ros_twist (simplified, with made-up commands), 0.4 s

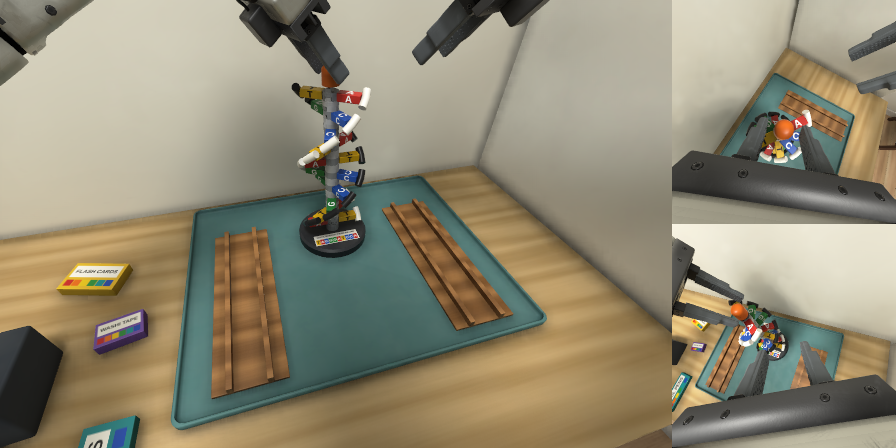R 513 -228 342, 53 35 -77, 55 -83 0, 45. L 560 -99 315, 21 -58 -79, -94 -35 0, 45. Base. Head -12 42. Camera 122 -18 429, 73 -16 -66, -21 -98 0

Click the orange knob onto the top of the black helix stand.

right_twist: {linear: {x: 0.000, y: 0.000, z: 0.000}, angular: {x: 0.00, y: 0.00, z: 0.00}}
right_gripper: {position: 0.045}
left_twist: {linear: {x: -0.020, y: 0.046, z: 0.054}, angular: {x: 0.00, y: 0.00, z: 0.00}}
left_gripper: {position: 0.045}
cmd_vel: {linear: {x: 0.000, y: 0.000}, angular: {z: 0.000}}
head: {pan: 0.00, tilt: 0.00}
